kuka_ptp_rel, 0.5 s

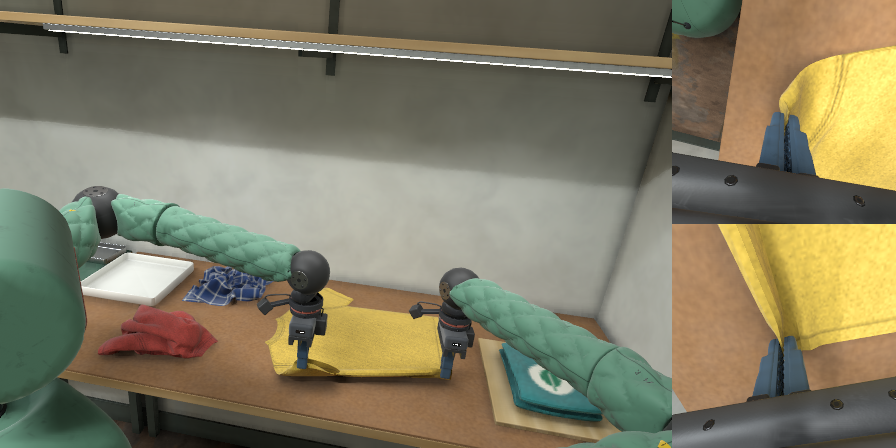R joints 110 65 -111 107 98 -86 -61, 725 -428 33, -3 0 -100, 98 20 -3, 3. L joints 102 18 -95 113 101 -84 15, 591 -133 68, -3 -1 -100, 98 19 -3, 3. Torso joints 448. Base. Camera -161 -396 680, 90 26 -35, 30 -95 7

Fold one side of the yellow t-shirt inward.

R: PTP_REL {A1 0.17, A2 -3.41, A3 0.41, A4 -4.69, A5 3.99, A6 -5.11, A7 -1.57}
R: GRIP(0.0)
L: PTP_REL {A1 0.45, A2 0.98, A3 2.50, A4 -7.18, A5 6.92, A6 -3.45, A7 -7.61}
L: GRIP(0.0)
SET_torso({t1 -0.8})
